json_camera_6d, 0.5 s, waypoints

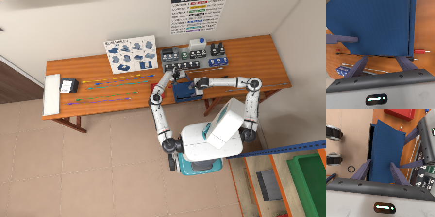R 236 -147 1431, -18 12 98, -14 -99 10, 73. L 179 -232 1517, 44 22 87, -89 27 38, 100. Base. Camera 2217, 0 -32 -95
{"right": {"position": [0.236, -0.147, 1.431], "rotation": [-0.973, 0.121, -0.198, -0.142, -0.985, 0.095], "gripper": 0.073}, "left": {"position": [0.179, -0.232, 1.517], "rotation": [0.150, 0.937, -0.316, -0.885, 0.270, 0.379], "gripper": 0.100}, "base": [0.000, 0.000, 0.000]}

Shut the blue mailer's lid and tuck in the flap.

{"right": {"position": [0.239, -0.127, 1.437], "rotation": [-0.977, 0.092, -0.193, -0.143, -0.951, 0.275], "gripper": 0.072}, "left": {"position": [0.180, -0.231, 1.517], "rotation": [0.148, 0.936, -0.319, -0.885, 0.270, 0.380], "gripper": 0.100}, "base": [0.000, 0.000, 0.000]}
